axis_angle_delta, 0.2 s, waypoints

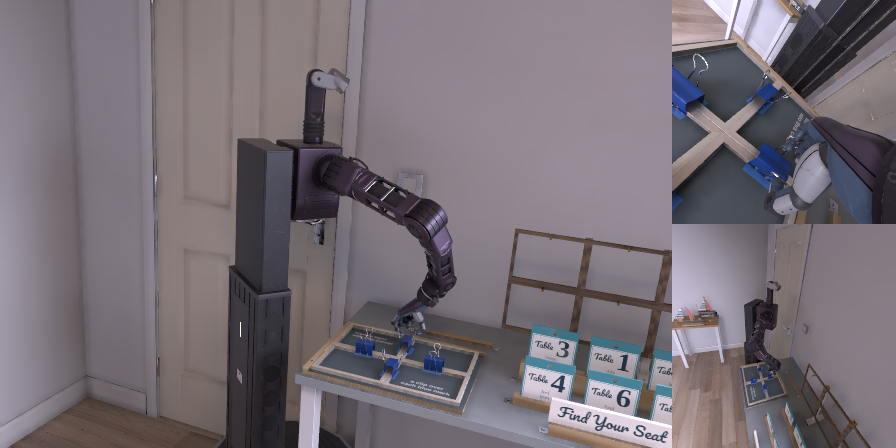R 239 -321 64, 7 -9 -99, -64 76 -11, 23, tips 13 14 90, 14 62 91, 5 38 65, -8 34 54, -18 33 49. Base. Camera -768 -1685 838, 46 85 -26, 89 -46 6

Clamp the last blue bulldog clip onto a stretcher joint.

position: 0.6 -0.6 -0.3; rotation: -0.69 -0.70 0.18 0.5; gripper: 0.0; thumb: 0.2 2.1 -0.6; index: 0.3 -1.9 -0.7; middle: 0.0 -0.1 -0.3; ring: 0.0 0.0 -0.2; little: 0.0 0.0 -0.2
base: 0.0 0.0 0.0
